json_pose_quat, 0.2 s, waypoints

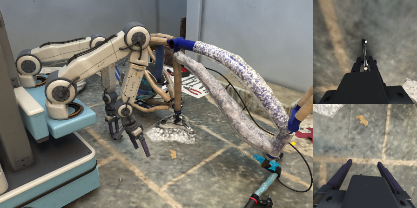R 545 -300 145, 25 -11 -96, -1 -99 11, 80. L 607 46 21, -1 -6 -100, 100 0 -1, 24. Camera -9 -1069 889, 57 68 -47, 76 -65 -1
{"right": {"position": [0.545, -0.300, 0.145], "rotation": [0.054, 0.990, 0.000, 0.128], "gripper": 0.080}, "left": {"position": [0.607, 0.046, 0.021], "rotation": [0.019, 0.708, 0.706, -0.023], "gripper": 0.024}}

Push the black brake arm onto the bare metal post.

{"right": {"position": [0.546, -0.299, 0.145], "rotation": [0.053, 0.991, 0.000, 0.122]}, "left": {"rotation": [0.021, 0.708, 0.705, -0.020], "gripper": 0.000}}
